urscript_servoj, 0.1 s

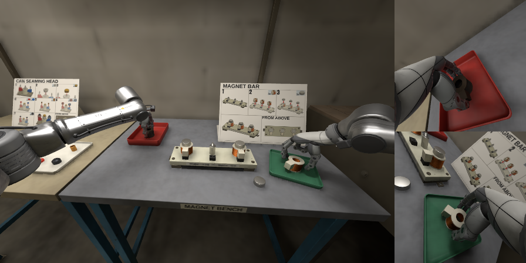R joints 86 121 -89 135 92 -43 19, 465 -470 37, 0 0 -100, 96 29 0, 62, tips 12 12 134, 26 90 135, 7 90 135, -11 43 72. L joints 87 40 -71 78 65 -68 52, 825 101 38, 0 0 -100, -99 14 0, 64, tips 12 -10 134, 26 -90 135, 6 -91 135, -11 -46 60. Torso joints 525. Camera 144 -20 390, 86 -18 -48, -20 -98 0
servoj([1.4997, 2.1144, -1.5507, 2.3611, 1.6032, -0.7451, 0.3303]) # right
rq_move(102) # right
set_thumb([0.012, 0.012, 0.134]) # right
set_index([0.026, 0.090, 0.135]) # right
set_middle([0.007, 0.090, 0.135]) # right
set_ring([-0.011, 0.043, 0.072]) # right
servoj([1.5119, 0.7030, -1.2430, 1.3662, 1.1269, -1.1812, 0.9142]) # left
rq_move(97) # left
set_thumb([0.012, -0.010, 0.134]) # left
set_index([0.026, -0.090, 0.135]) # left
set_middle([0.006, -0.091, 0.135]) # left
set_ring([-0.011, -0.046, 0.060]) # left
set_torso([0.525])

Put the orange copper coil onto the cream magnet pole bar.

rq_move(126) # right
set_thumb([0.013, 0.017, 0.134]) # right
set_index([0.026, 0.085, 0.135]) # right
set_middle([0.007, 0.085, 0.135]) # right
servoj([1.5117, 0.7035, -1.2430, 1.3689, 1.1264, -1.1822, 0.9158]) # left
rq_move(129) # left
set_thumb([0.012, -0.010, 0.133]) # left
set_index([0.026, -0.091, 0.135]) # left
set_middle([0.006, -0.092, 0.135]) # left
